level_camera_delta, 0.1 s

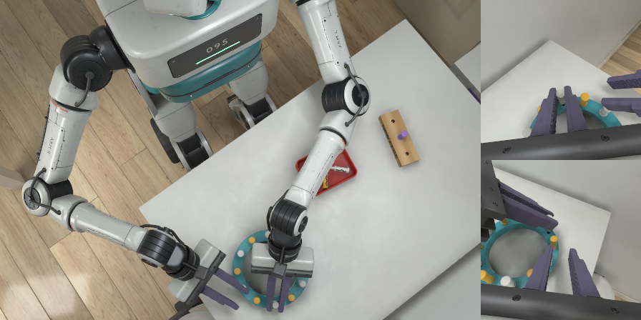R -19 1146 -87, 60 69 -41, -57 1 -82, 29. L 68 1152 -105, -7 70 -71, -100 -1 8, 14. Base. Camera 1221, -1 98 20, 100 1 0

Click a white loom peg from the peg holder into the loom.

R498512500501500503500 L499503499500500500486 B500500500
